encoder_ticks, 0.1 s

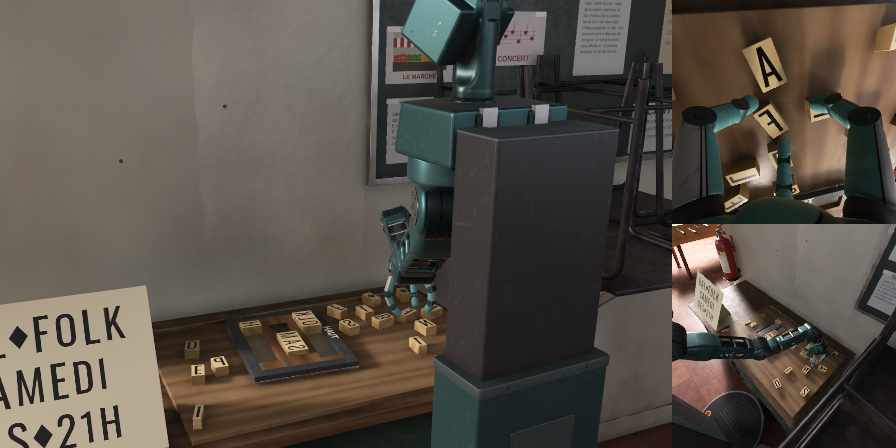R joints 23 50 51 -18 -70 -168, 589 -278 54, -21 -8 -97, -78 61 12, 68, tips 0 -43 152, 36 21 152, -37 21 152. Torso joints 594. Base. Camera -847 669 765, 86 -43 -28, -45 -89 1
2312,2613,2624,1845,1249,135,68,0,-43,152,36,21,152,-37,21,152,594,0,0,2048

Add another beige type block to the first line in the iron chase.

2311,2611,2603,1841,1273,144,69,0,-42,152,36,20,152,-36,21,152,594,0,0,2048
